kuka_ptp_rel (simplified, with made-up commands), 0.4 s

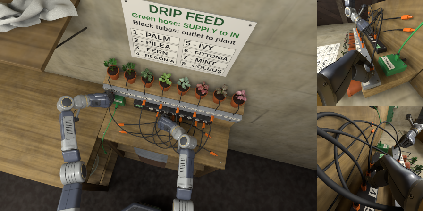R joints -9 53 1 44 47 -54 -124, 740 7 845, 81 12 -58, -15 99 0, 0, tips 16 37 123, 16 59 125, 6 45 62, -10 43 56, -22 42 51. L joints 23 72 1 30 59 -82 -139, 745 305 956, 81 -11 -58, 13 99 -1, 0, tips 17 -37 123, 16 -59 126, 7 -45 62, -10 -43 56, -22 -42 51. Torso joints 497. Base. Camera 346 -47 1985, 36 9 -93, 25 -97 1

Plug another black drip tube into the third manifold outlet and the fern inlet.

R: PTP_REL {A1 0.01, A2 -1.54, A3 -0.39, A4 3.95, A5 -1.04, A6 -1.39, A7 2.28}
R: GRIP(7.2)
R: SET_thumb({thumb_x -1.7, thumb_y -16.2, thumb_z 4.2})
R: SET_index({index_x -2.9, index_y 16.4, index_z 4.3})
L: PTP_REL {A1 0.31, A2 -1.64, A3 -0.03, A4 4.36, A5 -0.12, A6 -1.64, A7 2.09}
L: GRIP(6.8)
L: SET_thumb({thumb_x -0.6, thumb_y 15.2, thumb_z 3.4})
L: SET_index({index_x -3.1, index_y -17.4, index_z 4.4})
SET_base({forward 0.4, left 0.1, turn_left -0.02})
